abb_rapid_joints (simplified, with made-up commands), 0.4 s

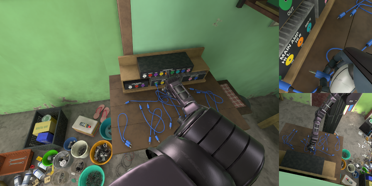R joints 1 36 15 68 22 -65 117, 387 -525 48, 59 15 -80, -49 -72 -50, 2, tips 14 27 91, 16 47 92, 5 38 52, -8 36 47, -18 35 43. Torso joints 893. Base. Head -41 54. Camera 103 -52 745, 45 -38 -81, -65 -76 0
MoveAbsJ [0.7,36.2,14.5,67.7,21.5,-64.5,116.8], v10, fine, tool0;
g_MoveTo 2.5;
Set_thumb [14.4,27.3,90.5];
Set_index [15.9,46.8,92.2];
Set_middle [5.1,37.9,52.5];
Set_ring [-8.2,36.1,46.6];
Set_little [-18.3,35.4,42.8];
Set_torso [892.7];
Set_base [0.0,0.0,0.0];
Set_head [-40.7,53.9];

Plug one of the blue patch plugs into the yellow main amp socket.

MoveAbsJ [11.9,36.9,11.3,51.0,21.6,-58.2,111.2], v200, fine, tool0;
g_MoveTo 0.6;
Set_thumb [16.4,38.9,84.9];
Set_index [17.7,36.2,85.5];
Set_middle [5.1,37.2,53.2];
Set_ring [-9.1,35.7,47.1];
Set_little [-17.9,35.0,42.8];
Set_head [-40.7,53.8];
